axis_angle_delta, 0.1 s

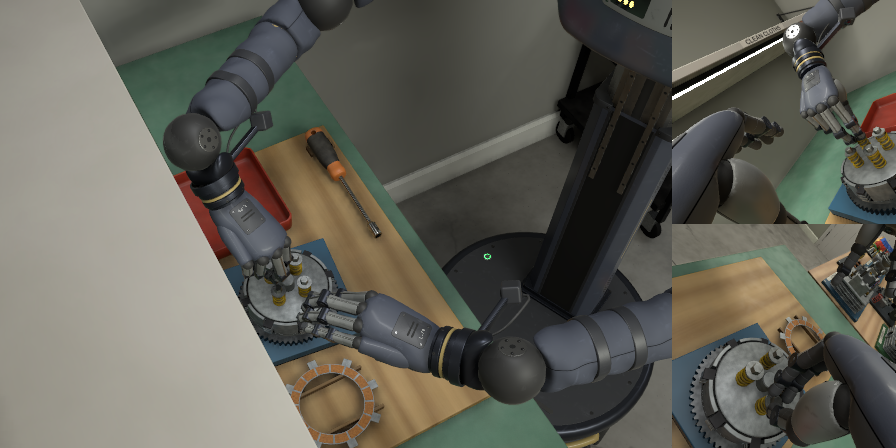R 572 -265 112, 0 0 -100, 8 100 0, 5, tips 16 37 124, 23 56 125, 6 58 126, -10 41 58, -22 41 52. L 610 -91 185, 15 -60 -78, -19 76 -62, 96, tips 15 12 123, 21 -106 124, 4 -106 125, -13 -107 122, -28 -104 102. Base. Camera 999 203 1117, -44 -36 -82, -63 78 0

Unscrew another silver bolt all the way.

right position: 0.0 0.0 -0.1; rotation: 0.00 0.00 1.00 21.9; gripper: 0.0; thumb: 0.0 0.1 -0.1; index: 0.0 -0.1 -0.1; middle: 0.0 -0.1 -0.1; ring: 0.0 0.0 0.0; little: 0.0 0.0 0.0
left position: 0.1 0.0 -0.1; rotation: -0.40 0.84 -0.38 0.1
base: 0.0 0.0 0.0
